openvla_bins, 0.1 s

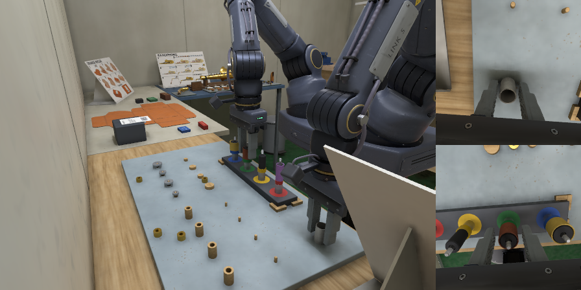R 80 17 732, 3 93 37, -43 -32 84, 38. L 190 159 498, 3 93 37, -43 -32 85, 30. Base. Camera 1174, -3 -93 -37

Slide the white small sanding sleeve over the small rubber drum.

128 128 128 128 128 128 88 128 128 128 128 128 128 42 128 128 128
